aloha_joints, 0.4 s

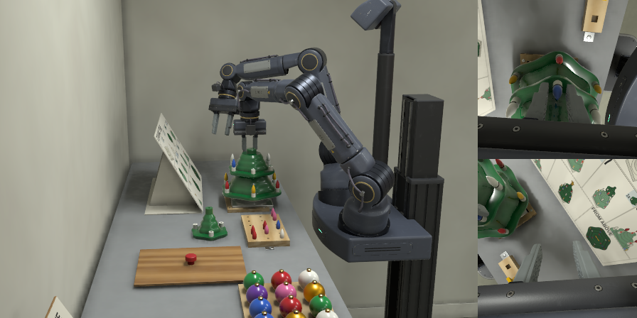R joints -34 20 -60 82 23 78 -88, 485 -291 1063, 20 36 -91, 87 -50 0, 42. L joints -39 49 22 69 -28 84 -26, 392 -153 1010, 0 0 -100, -100 0 0, 24. Torso joints 452. Base. Camera 605 1850 1524, -8 -96 -26, -100 9 0
[-0.683, 0.851, 0.391, 1.199, -0.481, 1.467, -0.446, 0.22, -0.602, 0.350, -1.055, 1.428, 0.409, 1.361, -1.537, 0.38, 0.452, 0.000, 0.000, 0.000]

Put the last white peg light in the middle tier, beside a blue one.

[-0.693, 0.841, 0.394, 1.168, -0.475, 1.506, -0.452, 0.22, -0.602, 0.350, -1.055, 1.429, 0.409, 1.361, -1.537, 0.38, 0.452, 0.000, 0.000, 0.000]
